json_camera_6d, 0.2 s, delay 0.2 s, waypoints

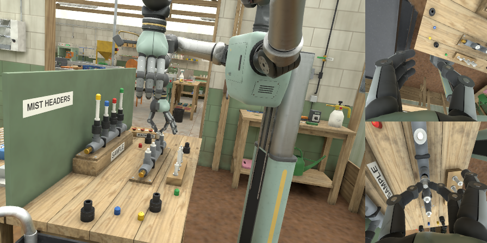R -112 37 1256, -5 98 18, 99 8 -12, 9, tips 0 -15 144, 23 78 145, 0 12 146, -23 79 145. L -88 -80 688, -11 97 22, -14 -24 96, 47, tips 0 33 144, 23 -31 147, 0 -31 147, -23 -31 147. Base. Camera 483, 12 -97 -22
{"right": {"position": [-0.112, 0.037, 1.256], "rotation": [0.135, -0.172, 0.976, 0.989, 0.078, -0.123], "gripper": 0.009, "thumb": [0.000, -0.015, 0.144], "index": [0.023, 0.078, 0.145], "middle": [0.000, 0.012, 0.146], "ring": [-0.023, 0.079, 0.145]}, "left": {"position": [-0.088, -0.080, 0.688], "rotation": [-0.984, -0.077, -0.159, -0.137, -0.238, 0.962], "gripper": 0.047, "thumb": [0.000, 0.033, 0.144], "index": [0.023, -0.031, 0.147], "middle": [0.000, -0.031, 0.147], "ring": [-0.023, -0.031, 0.147]}, "base": [0.000, 0.000, 0.000]}

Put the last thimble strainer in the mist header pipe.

{"right": {"position": [-0.113, 0.049, 1.259], "rotation": [0.135, -0.170, 0.976, 0.989, 0.077, -0.123], "gripper": 0.000, "thumb": [0.000, -0.006, 0.140], "index": [0.023, 0.078, 0.145], "middle": [0.000, -0.005, 0.138], "ring": [-0.023, 0.078, 0.145]}, "left": {"position": [-0.088, -0.080, 0.687], "rotation": [-0.983, -0.083, -0.161, -0.138, -0.239, 0.961], "gripper": 0.047, "thumb": [0.000, 0.033, 0.145], "index": [0.023, -0.032, 0.147], "middle": [0.000, -0.032, 0.147], "ring": [-0.023, -0.032, 0.147]}, "base": [0.000, 0.000, 0.000]}
